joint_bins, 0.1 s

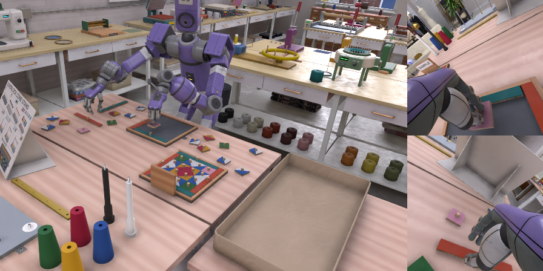R joints 75 34 -36 97 23 -92 52, 613 -232 70, 2 1 -100, 93 -37 1, 24, tips 15 27 125, 24 66 126, 6 66 125, -10 41 65. L joints 69 16 -39 110 10 -107 50, 545 79 70, 0 0 -100, -98 -19 0, 4, tips 15 -36 125, 24 -54 126, 6 -56 125, -10 -40 64. Torso joints 403. Base. Camera 1781 923 777, -81 -37 -46, -45 89 7

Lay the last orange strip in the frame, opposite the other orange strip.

128 130 130 125 127 128 130 64 128 128 128 128 128 128 128 128 128 128 128 128 134 126 118 123 130 129 138 0 128 128 128 128 128 128 128 128 128 128 128 128 128 128 128 128
